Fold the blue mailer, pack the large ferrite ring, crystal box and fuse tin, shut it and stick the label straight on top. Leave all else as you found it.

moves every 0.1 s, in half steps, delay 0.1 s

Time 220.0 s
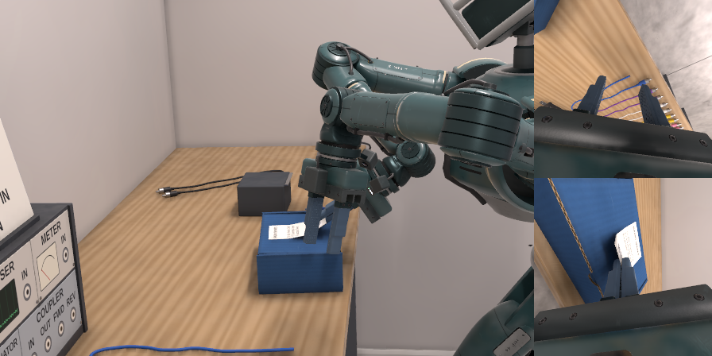C516 R518628609416554500446416500000e531563666 L516615543479597485556500417050e563556485

R498498500
R494492501
R498494500
R504496499
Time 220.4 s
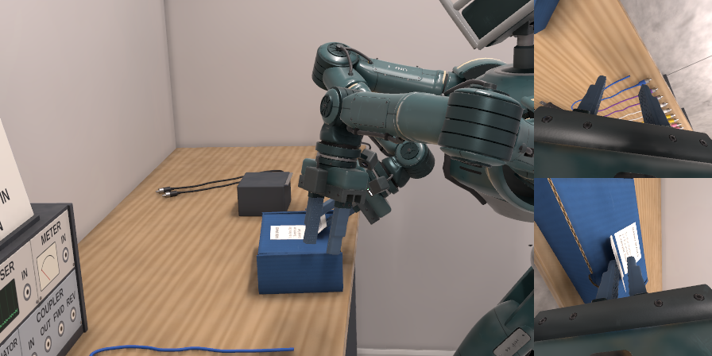C516 R517628609416554500446416500014e531563667 L516615543479597485556500417050e563556485

R518496499e504484483
R532494499500500498500e508470471
R542494500501500492500e507474479
R544492500500500484500e509474491
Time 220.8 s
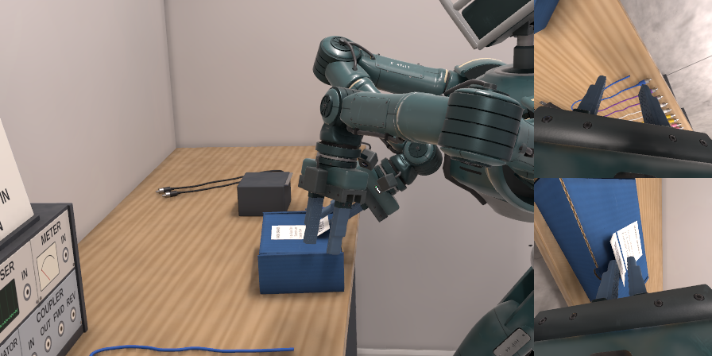C516 R524627609417556501444417500014e533558663 L516615543479597485556500417050e563556485

R542488500499500478500e514466502
R536486499501500476500e512470514
R520492499
R506498499499500494500
